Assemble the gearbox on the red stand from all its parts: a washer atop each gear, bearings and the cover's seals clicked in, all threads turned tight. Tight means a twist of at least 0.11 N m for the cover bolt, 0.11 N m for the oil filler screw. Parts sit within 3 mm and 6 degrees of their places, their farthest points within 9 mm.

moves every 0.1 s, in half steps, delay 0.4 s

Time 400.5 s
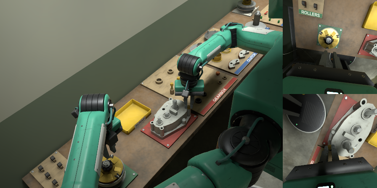C542 R528700447500600500401500511014e588662517 L456677375500600500567500574019e458629283

R503498499502386501500
R503498499499380502500
R503498499499378502500
R504498501500378500500e497472508
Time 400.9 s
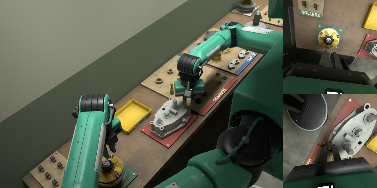C542 R528700447500600500400500492019e588661517 L456677376500600500567500574019e458629283

R503498499500378500500
R503498499499378502500
R503498499499378502500
R504498501499378502500
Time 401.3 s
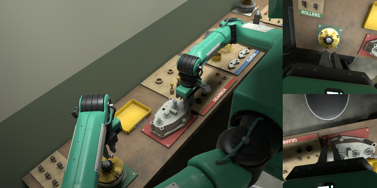C542 R528700446500600500441500419019e587657518 L456677376500600500567500574019e458629283

R502498501500378500500
R502500501500378500500
R502500501499378502500e499474504
R503498499499378502500
